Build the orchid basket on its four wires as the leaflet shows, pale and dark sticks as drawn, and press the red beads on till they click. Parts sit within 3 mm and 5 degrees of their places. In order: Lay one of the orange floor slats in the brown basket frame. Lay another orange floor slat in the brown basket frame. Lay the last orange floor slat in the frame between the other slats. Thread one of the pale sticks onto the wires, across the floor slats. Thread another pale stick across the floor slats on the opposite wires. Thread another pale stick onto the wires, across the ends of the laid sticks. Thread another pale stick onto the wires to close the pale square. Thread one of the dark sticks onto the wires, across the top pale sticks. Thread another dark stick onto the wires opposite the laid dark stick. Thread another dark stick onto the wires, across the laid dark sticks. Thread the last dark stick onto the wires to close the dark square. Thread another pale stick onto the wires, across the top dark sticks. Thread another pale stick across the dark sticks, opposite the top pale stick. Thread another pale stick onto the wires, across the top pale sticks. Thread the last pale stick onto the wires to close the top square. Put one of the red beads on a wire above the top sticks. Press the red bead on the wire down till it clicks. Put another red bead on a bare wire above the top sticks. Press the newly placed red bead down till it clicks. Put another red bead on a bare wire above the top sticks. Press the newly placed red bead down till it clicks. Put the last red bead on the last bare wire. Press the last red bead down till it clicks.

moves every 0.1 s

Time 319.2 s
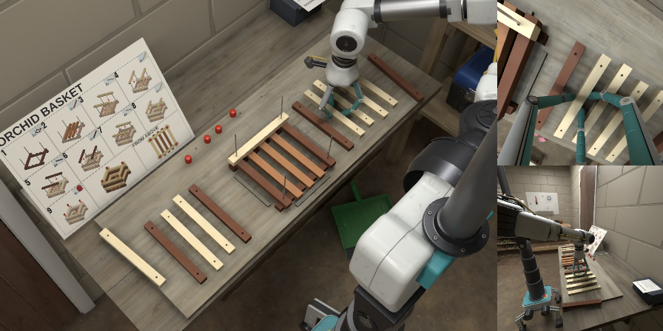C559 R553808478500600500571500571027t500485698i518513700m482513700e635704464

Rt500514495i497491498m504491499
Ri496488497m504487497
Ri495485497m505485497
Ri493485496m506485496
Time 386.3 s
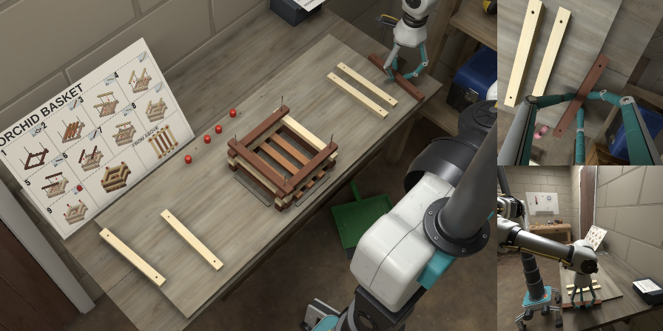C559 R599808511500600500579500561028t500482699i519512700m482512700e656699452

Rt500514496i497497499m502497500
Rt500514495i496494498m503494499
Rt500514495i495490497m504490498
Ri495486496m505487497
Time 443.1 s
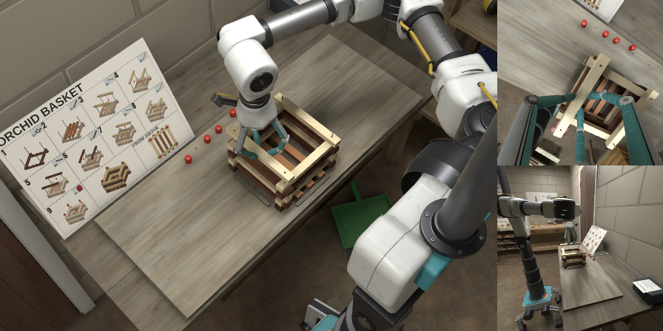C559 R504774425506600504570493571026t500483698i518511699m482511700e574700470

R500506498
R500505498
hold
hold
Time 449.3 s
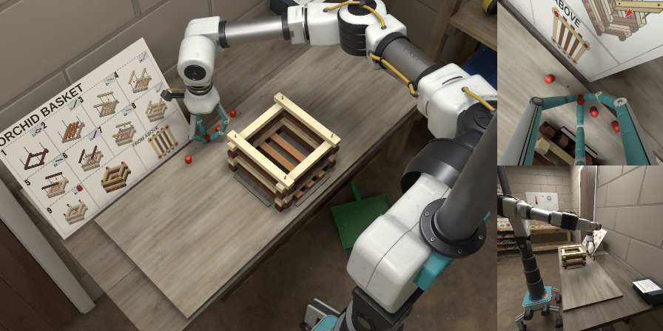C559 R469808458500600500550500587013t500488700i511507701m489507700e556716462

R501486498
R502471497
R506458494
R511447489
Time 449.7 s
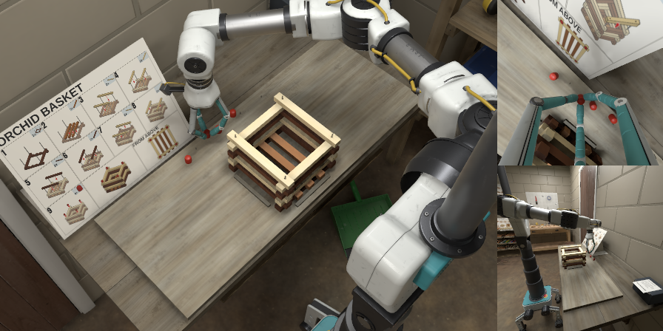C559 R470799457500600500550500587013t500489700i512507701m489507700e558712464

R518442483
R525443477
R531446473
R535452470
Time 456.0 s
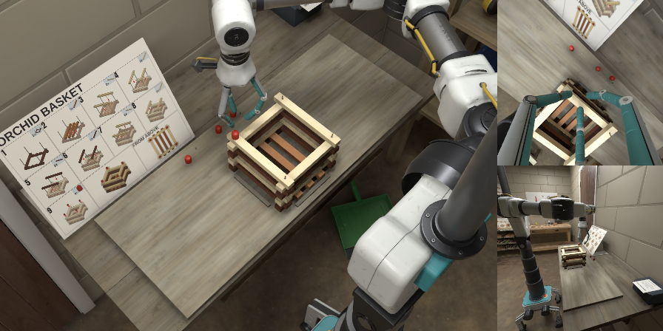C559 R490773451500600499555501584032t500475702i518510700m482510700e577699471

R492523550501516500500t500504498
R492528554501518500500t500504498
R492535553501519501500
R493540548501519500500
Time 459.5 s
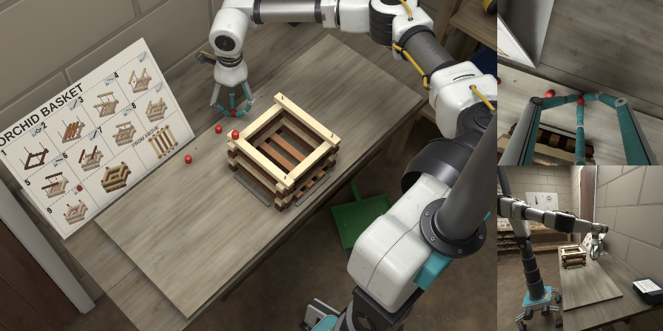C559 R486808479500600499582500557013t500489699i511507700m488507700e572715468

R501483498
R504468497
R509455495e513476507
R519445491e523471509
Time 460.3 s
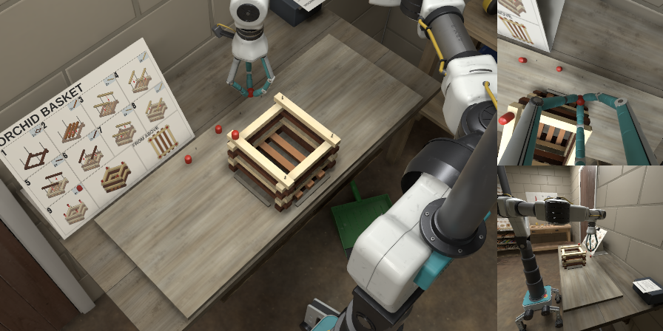C559 R500779474499600500582501558012t500489699i511507700m488507700e589701473

R551461480
R546473481
R538485484
R524498489
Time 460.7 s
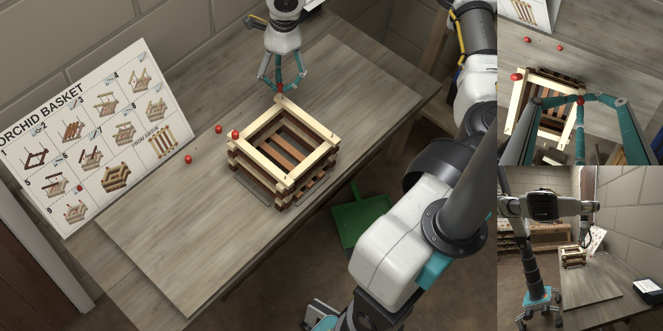C559 R517768468499600500582501558012t500489699i511507700m488507700e606697473

R513507493
R505508496
hold
hold
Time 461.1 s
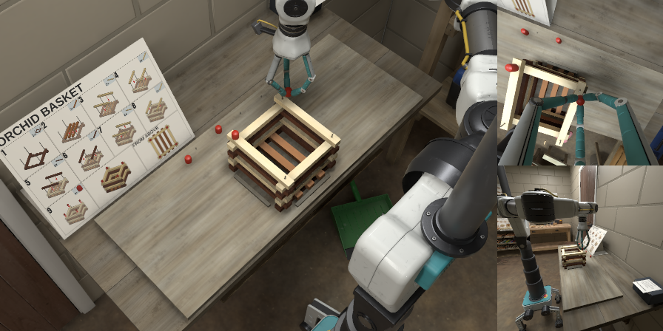C559 R520770466500600500582500557012t500489699i511507700m488507700e609698472

hold
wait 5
R499499499
R496500499502500499500
R494501499503500499500
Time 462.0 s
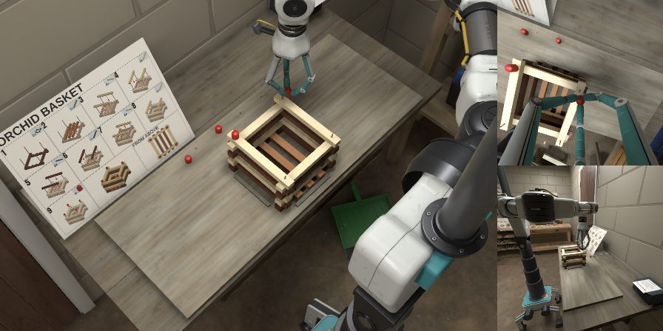C559 R520771466500600500582500557012t500489699i511507700m488507700e608698472

R493502499504500499500
R494502499504500499500
R494502499504500498500
R494502499504500498500
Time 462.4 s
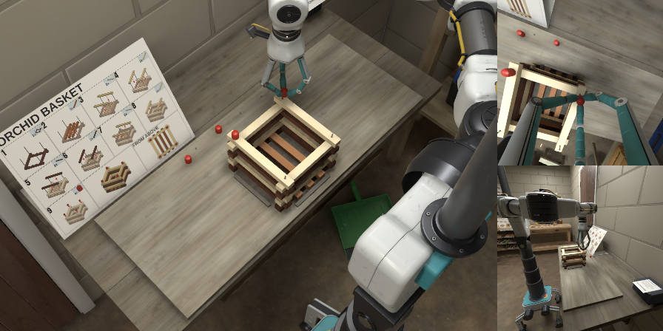C559 R518772467502600505582496557012t500489699i511507700m488507700e604697473

R496503499
R499505499
R501506498
R501506498
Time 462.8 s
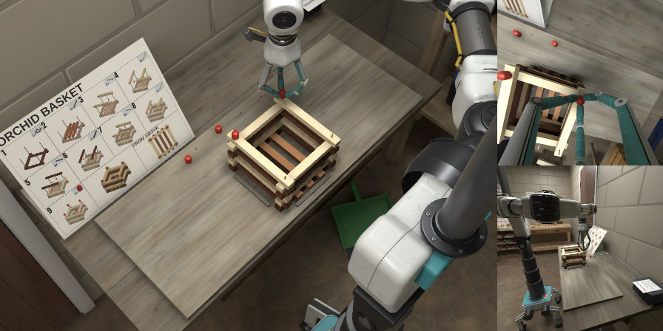C559 R517774467503600507582494557012t500489699i511507700m488507700e602698473

R500504498
R500502498
hold
hold
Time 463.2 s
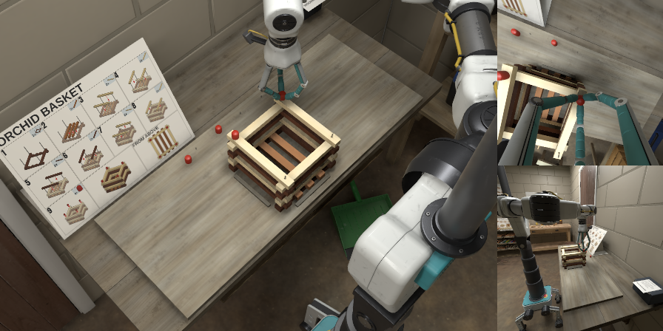C559 R517775467503600507582494557012t500489699i511507700m488507700e603699473

hold
Rt500500501i499499500m501499500
Rt500501500i499500500m501500500
Rt500500499i501500500m499500500
Rt500499499i501501500m499500500
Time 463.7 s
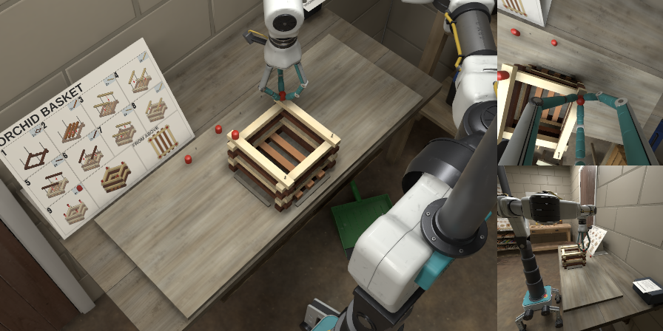C559 R517775467503600507582494557015t500488700i512508701m487508701e603699473

Rt500498499i502501499m498501499
R500498499t500498500
R500494500498500501500t500493500i505503499m495503499
R502489501496500502500i504502500
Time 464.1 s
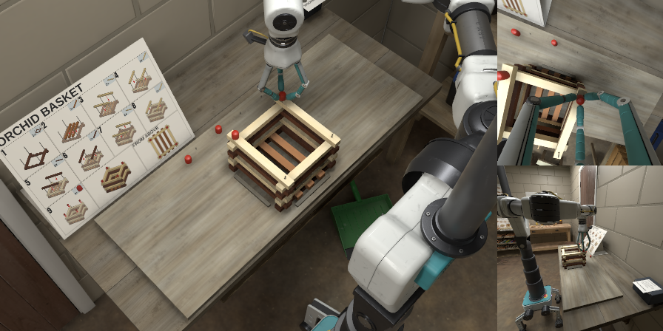C559 R517775467503600506582494557022t500483699i515509700m484509700e603698473

R506487503495500502500i503501500m498501500
R511488505495500502500
R512493507
R511500506
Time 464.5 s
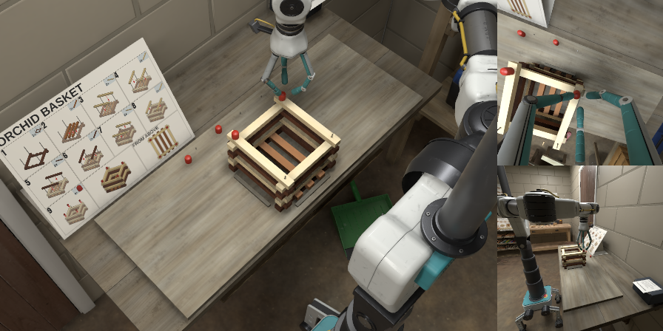C559 R520771469500600500582500557028t500479699i518510700m482511700e608698472

R507506503
R503508500
R500509499500500500500
R501511500
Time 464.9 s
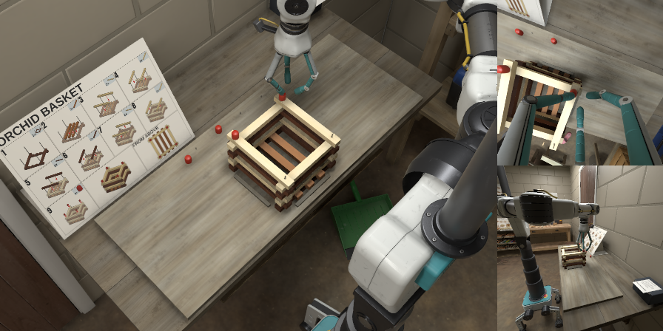C559 R521772470499600500582501558027t500481698i518510700m482511700e610699472

R501511500t500498502
hold
hold
Rt500495503
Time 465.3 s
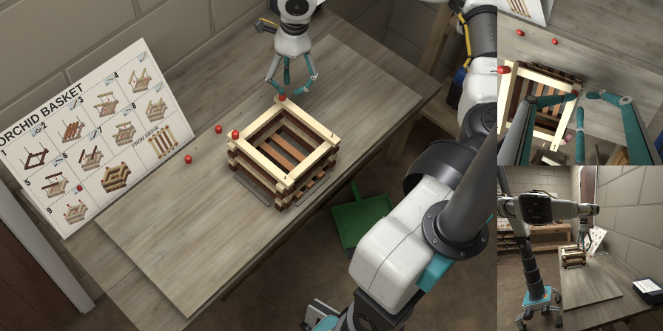C559 R521773470498600499582502558026t500483698i518510700m482511700e610699472

hold
Rt500494504
Rt500494504
R502509501t500493504
R502503501t500492503
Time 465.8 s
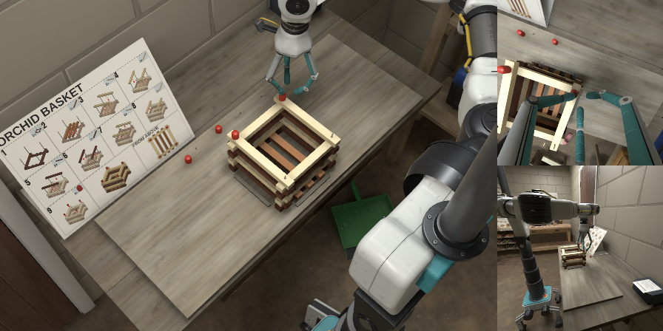C559 R521772470498600499582502558027t500482699i518510700m482511700e611699472

R500497500
R489492499
R475490496t500495502e475494503
R457497493t500502499e457497504
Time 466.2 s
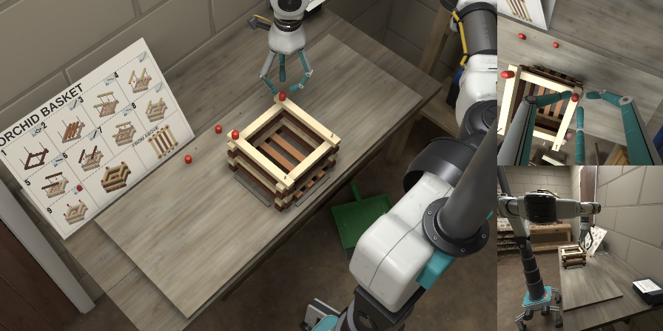C559 R516770470500600499582501558032t500475702i518510700m482511700e606698472

R444509492t500504498e446501503
R436522492t500504498e440510500
R435528493
R438536492
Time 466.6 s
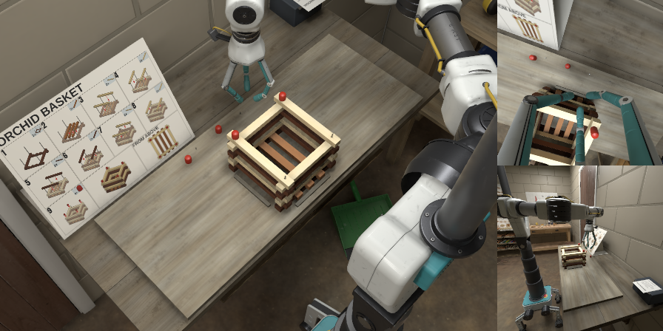C559 R493779468501600499582500558029t500479700i518510700m482511700e584700472

R443542493
R455547494
R467548495
R482540497
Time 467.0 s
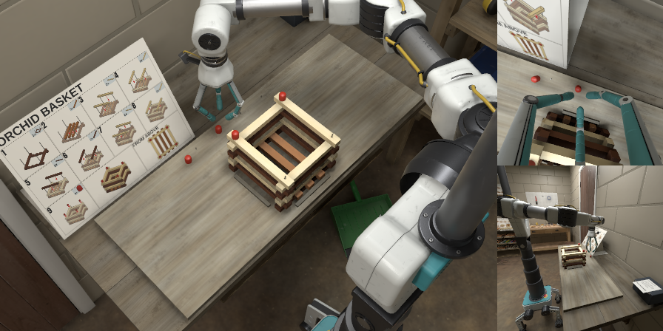C559 R478796466501600499582500557029t500479700i518510700m482510700e566708468

R492528498
R499515499
hold
hold
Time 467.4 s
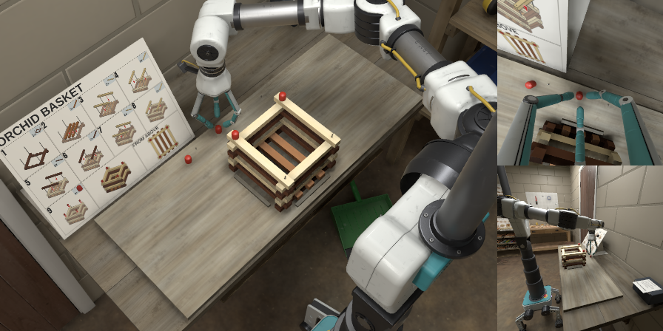C559 R477801466500600500582500557029t500479700i518510700m482510700e564712466

hold
R500505498
R500511498
R500516497
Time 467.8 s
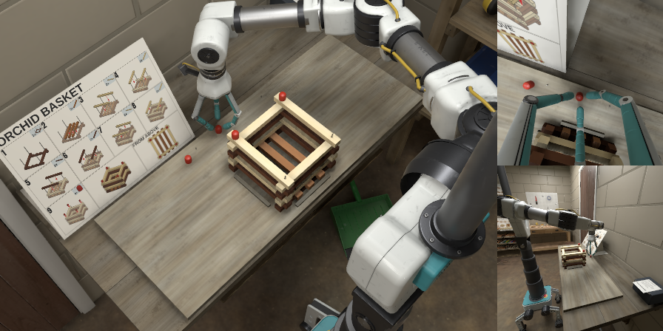C559 R477804466500600500582500558029t500479700i518510700m482510700e564713466

R500515498
R500510498
hold
hold
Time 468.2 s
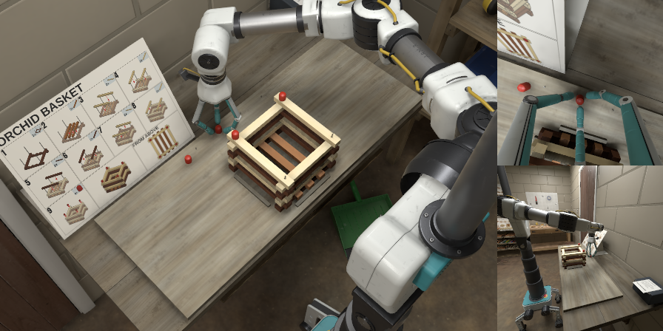C559 R477808466500600500582500558029t500479700i518510700m482510700e564715466

hold
Rt500508500i493496500m507495500
hold
Rt500507500i493496500m506496500
Rt500504500m504498500
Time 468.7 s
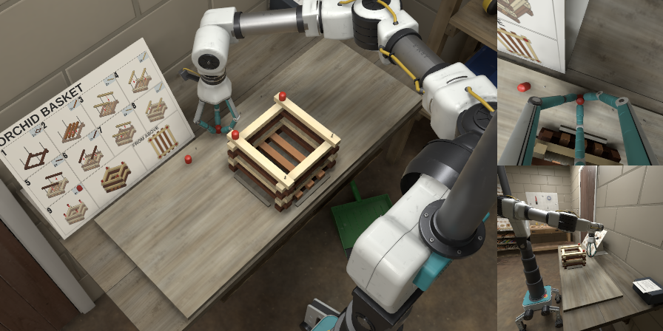C559 R477808466500600500582500558015t500486700i512507700m488507700e564715466

Rt500506499i494496499m506497499
Rt500508497i491495497m508496497
Rt500510497i489494496m510495496
Rt500511496i488493495m511495496
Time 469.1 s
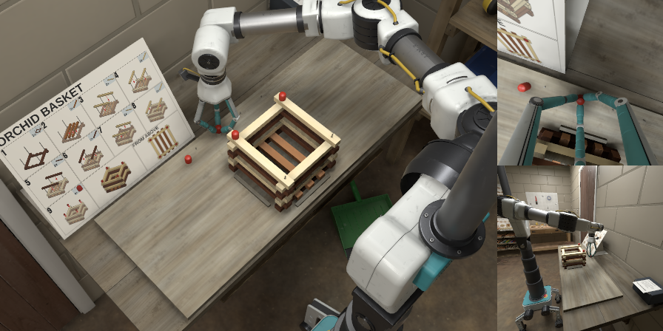C559 R476808466500600500582500558013t500488700i512507701m488507700e564715466

Rt500511496m512494495
Rm512493495
hold
hold
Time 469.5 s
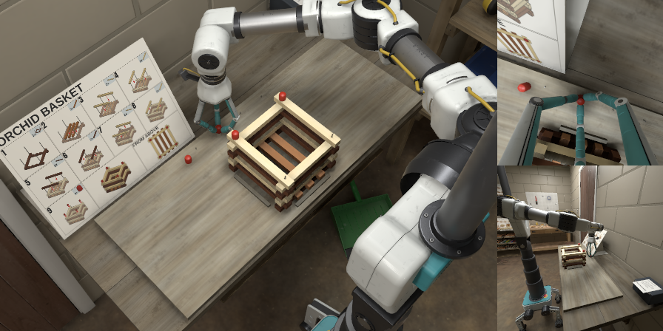C559 R476808465500600500582500558013t500489699i512507700m489507700e564715466

R501491499
R501481499
R502463497
R504447493
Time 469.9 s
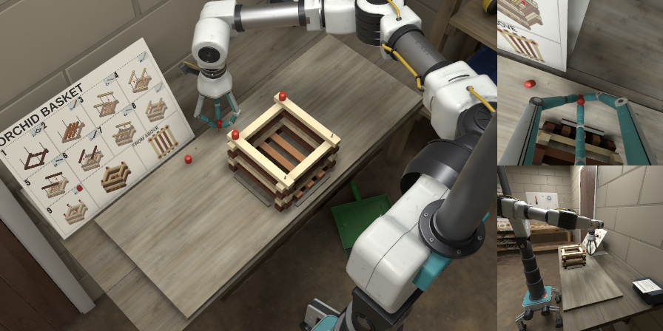C559 R477800465500600500582500557013t500489699i512507700m489507700e565713467

R509435485
R516432477
R524437467
R531445458
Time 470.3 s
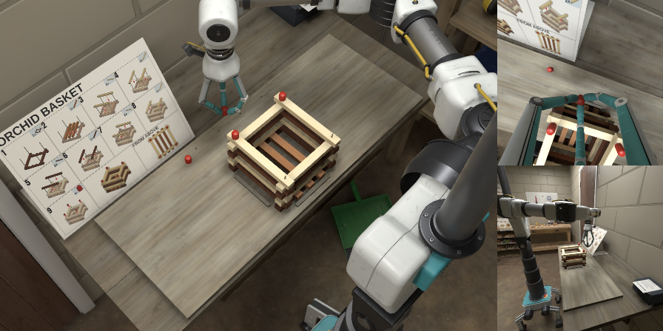C559 R483777457499600500582500558013t500489699i512507700m489507700e571702470

R537457450
R542468444e525486505
R544478441e523491504
R546486438e522494504
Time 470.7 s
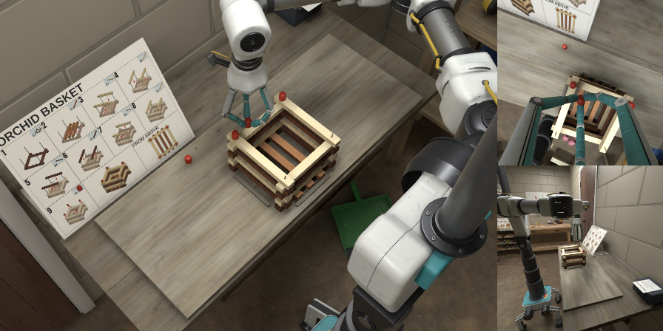C559 R498765438499600501582500558013t500489699i512507700m489507700e580696472

R547493437e518498503
R546496438e512500502
R542502443e507504501
R537510450e502508500
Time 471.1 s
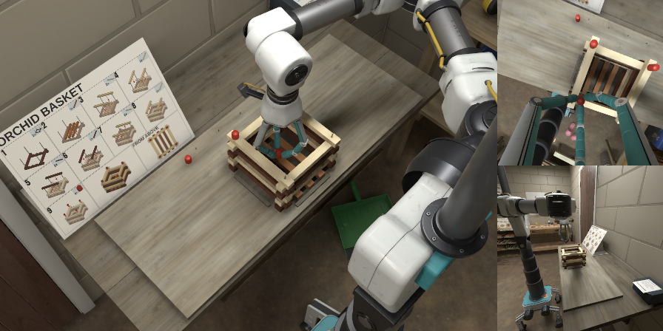C559 R515765417499600501582500558013t500489699i512507700m489507700e583696472

R525514465e501509500
R514516480e502509500
R505511491
hold
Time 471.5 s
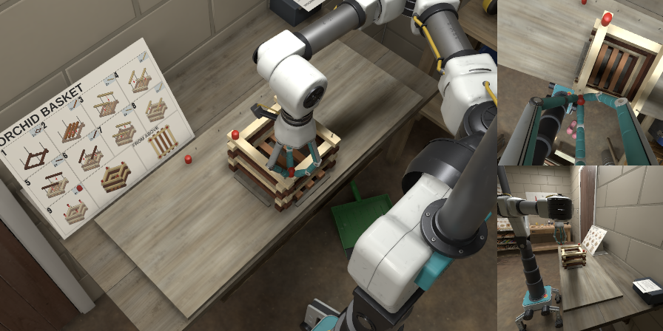C559 R520770410500600500582500557013t500489699i512507700m489507700e582698472

hold
hold
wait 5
R499500499
R497501499501500499500
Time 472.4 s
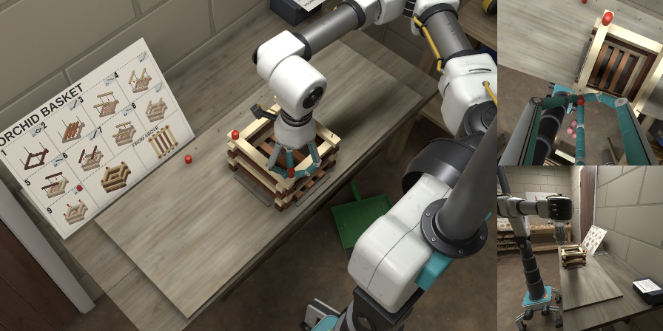C559 R520771410500600500582500557013t500489699i512507700m489507700e582699472

R495502499502500497500
R493502499503500497500
R493502499503500497500
R493502499503500497500
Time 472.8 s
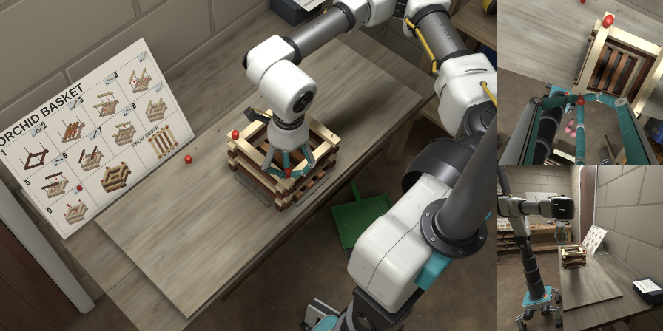C559 R518772410504600503582495557013t500489699i512507700m489507700e577699471

R495503499
R497504499
R499505499
R500506498
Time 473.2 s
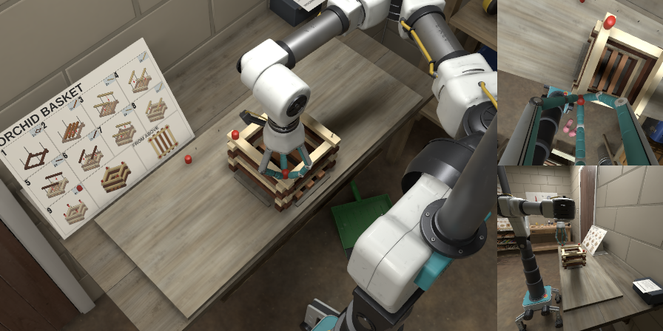C559 R517773411505600504582493557013t500489699i512507700m489507700e574699471

R500506498
R500504498
hold
R500500499501500500500
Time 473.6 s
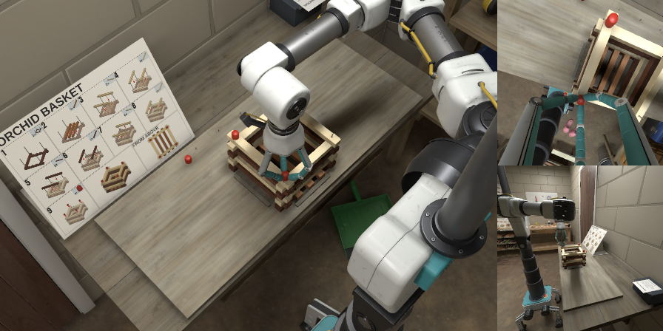C559 R517775410505600504582493557013t500489699i512507700m489507700e574700471

hold
R500499498
Rt500500501i498498499m502498499
Rt500500501i499499500m501499500
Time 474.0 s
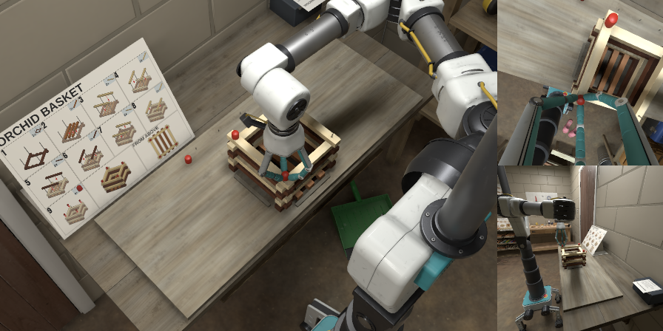C559 R517775410505600505582493557014t500488700i512507701m488507700e574700471

Rt500500499i499500500m500501500
Rt500500499i500501500m500501500
Rt500499499i501501499m499501499
Rt500498500i502501500m498501500
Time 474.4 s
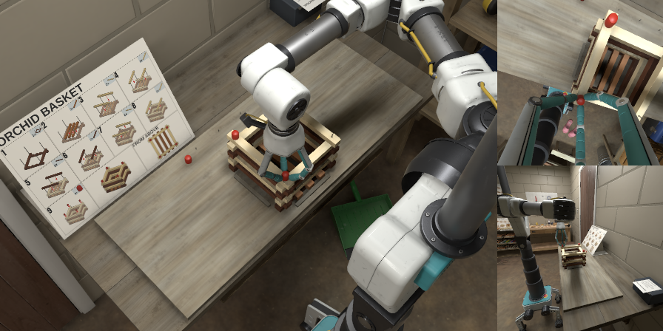C559 R517775410505600505582493557017t500487699i513509700m487509700e574700471

Rt500496500i504502500m496502500
R501495499499500501500t500494500i505502500m495502500
R502491500497500503500t500495500i503501499m497501499
R506487503496500504500
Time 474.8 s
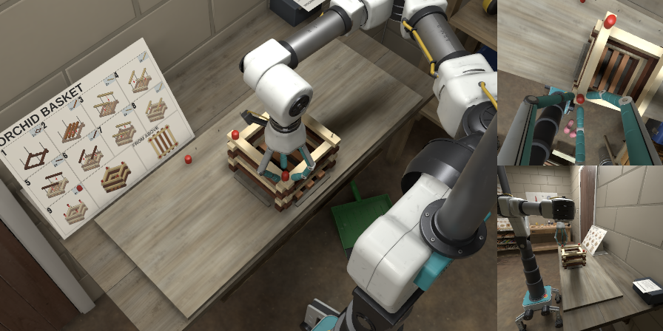C559 R517773411503600503582496557028t500480699i518510700m482511700e576700471

R510487505496500504500
R512492506
R512499506
R508505504
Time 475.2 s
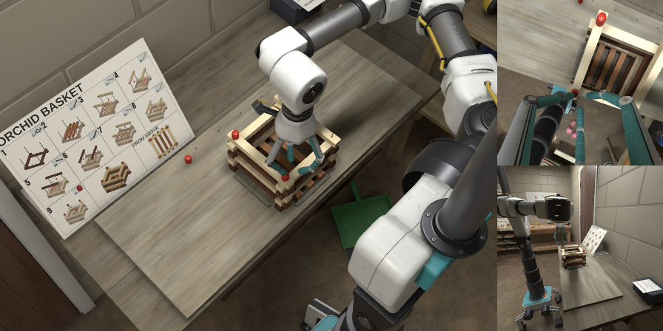C559 R521771413500600500582500557028t500480699i518510700m482511700e585699473

R503508501
R501509499
R500510498
R501510499t500498501
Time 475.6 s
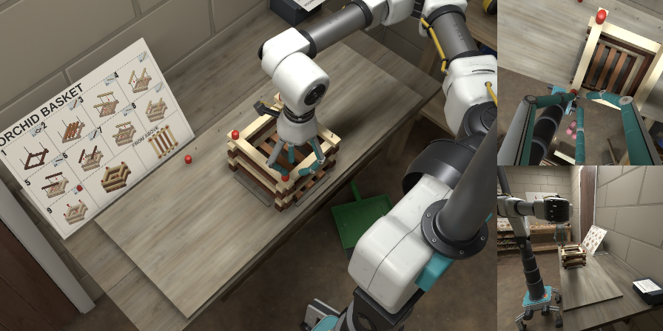C559 R521773413499600499582501557027t500482698i518510700m482511700e587700473

hold
Rt500496503
Rt500495503
hold
Rt500494504
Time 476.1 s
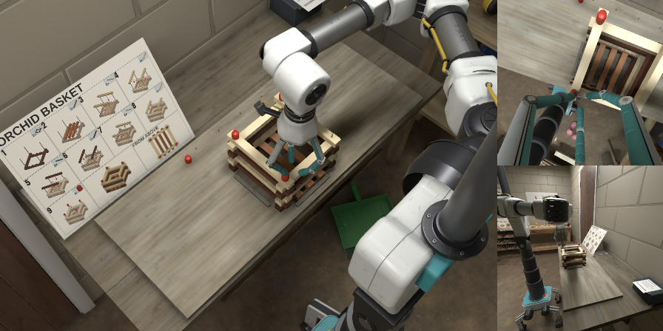C559 R521773413498600499582502558027t500482698i518510700m482511700e588701473

R501509500501500498500
Rt500493504
R501504500
R500496500t500492504
R489488505
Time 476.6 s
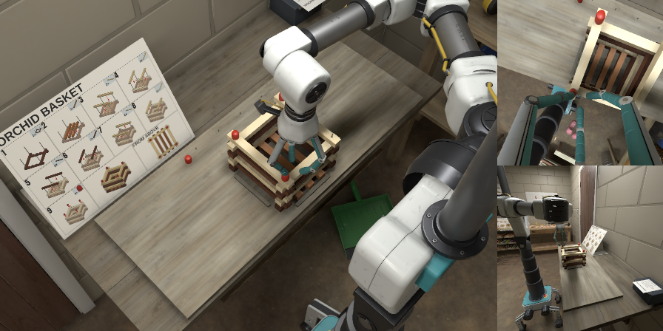C559 R522772414499600499582501558030t500478701i518510700m482511700e588700473

R474480510t500493502
R456480518t500501499e476488498
R444486524t500504498e470491496
R436494528t500505498e465495494
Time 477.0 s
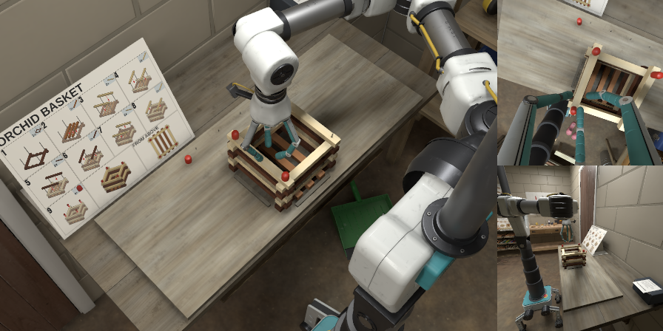C559 R505766421501600499582500558030t500478701i518510700m482511700e579697472

R433500529e462498492
R432505530t500501499
R433509530
R435517529
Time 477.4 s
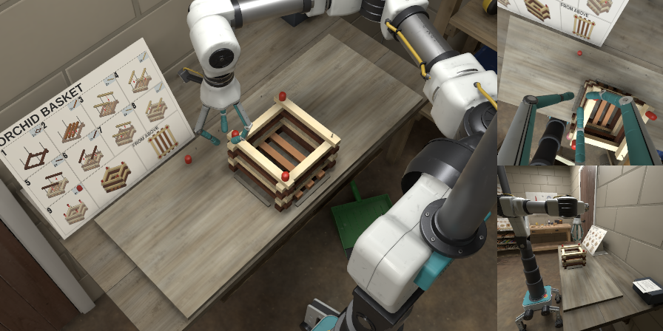C559 R481768432501600499582499558028t500479699i518510700m482511700e564697468

R439527528
R446540524
R455551520
R468558514
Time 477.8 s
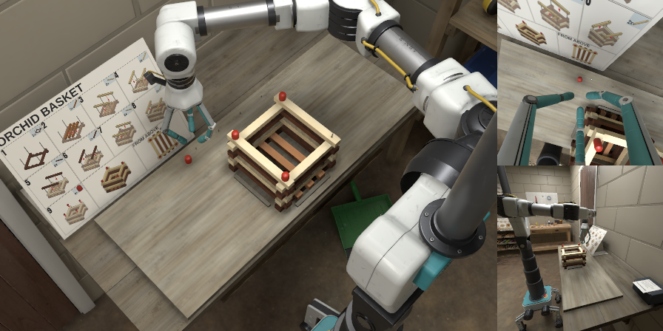C559 R462783441502600499582499558028t500479699i518510700m482511700e549703461

R480559508
R491549504
R497535501
R499518499
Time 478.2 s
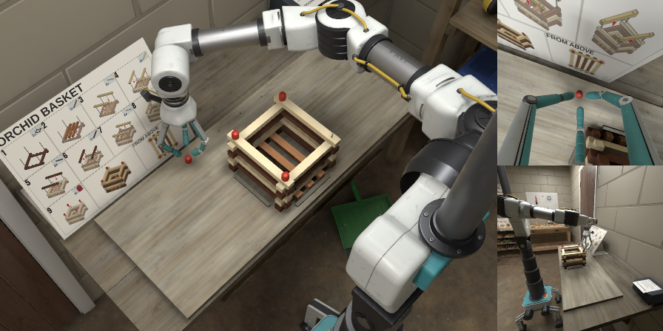C559 R458800443501600500582500558028t500479699i518510700m482511700e545712457

R500508498
hold
hold
hold
R501505498
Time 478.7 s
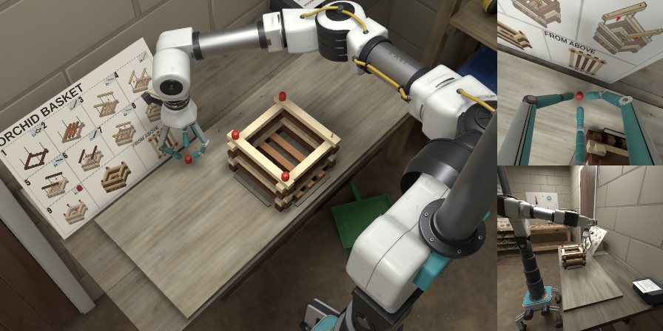C559 R458801443500600500582500558028t500479699i518510700m482511700e545713456

R501511497
R502516497
R501515498
R501510498
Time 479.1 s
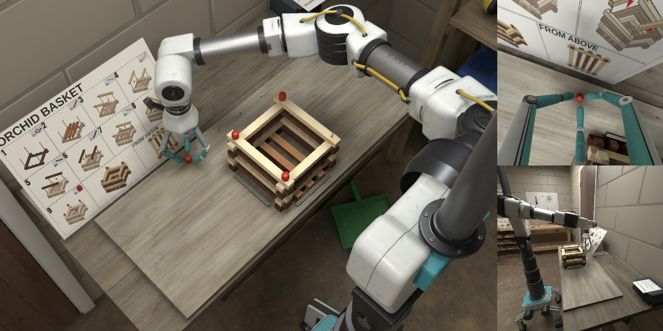C559 R458806442500600500582500558028t500479699i518510700m482511700e545716456

hold
R500500499
hold
hold
Rt500507500i493496500m507496500
